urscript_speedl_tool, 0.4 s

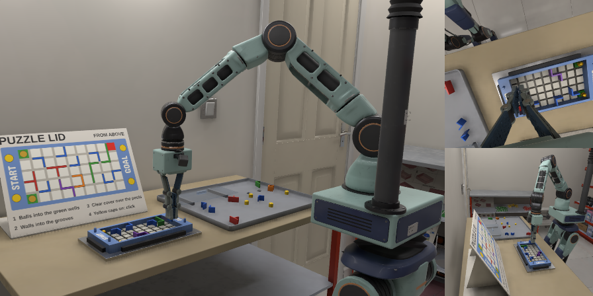R -132 390 1166, 0 100 0, -75 0 -67, 3. Base. Camera 459, 1 17 99, 100 -3 0

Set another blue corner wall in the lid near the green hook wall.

speedl(in_tool([0.000, 0.000, 0.006, 0.00, 0.00, 0.00]), a=5)
rq_move(255)
set_base([0.000, 0.000, 0.000])
